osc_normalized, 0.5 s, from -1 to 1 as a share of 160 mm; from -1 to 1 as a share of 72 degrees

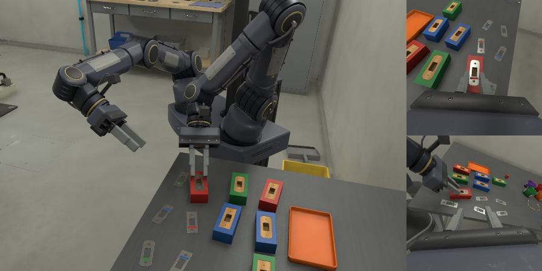R 525 245 142, -41 73 -55, 66 66 37, 50. L 388 324 47, 41 59 -70, 82 -57 0, 22. Camera 857 903 578, -55 -67 -49, -79 61 5

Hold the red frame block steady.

[-0.001, 0.001, 0.001, 0.000, 0.000, 0.000, 0.09, -0.202, -0.290, 0.369, 0.001, 0.002, 0.000, -0.26]
